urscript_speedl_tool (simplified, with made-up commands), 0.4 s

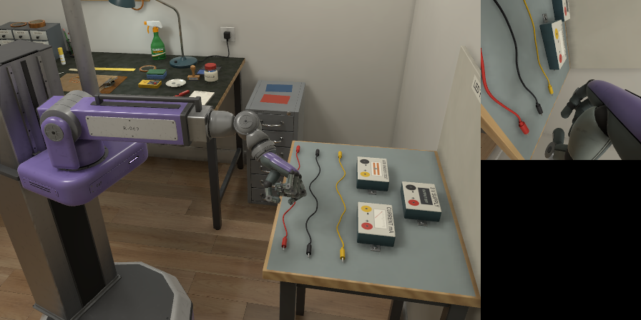R 86 708 912, -13 72 -68, 97 -3 -22, 5, tips 18 31 104, 18 64 104, 6 36 87, -8 32 78, -18 32 71. Base. Camera 800, -2 53 85, 100 3 0

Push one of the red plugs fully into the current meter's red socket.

speedl(in_tool([-0.023, 0.029, 0.138, -0.02, -0.11, -0.06]), a=5)
rq_move(243)
set_thumb([0.000, 0.000, 0.000])
set_index([0.000, 0.000, 0.000])
set_middle([0.000, 0.000, 0.000])
set_ring([0.000, 0.000, 0.000])
set_little([0.000, 0.000, 0.000])
set_base([0.000, 0.000, 0.000])
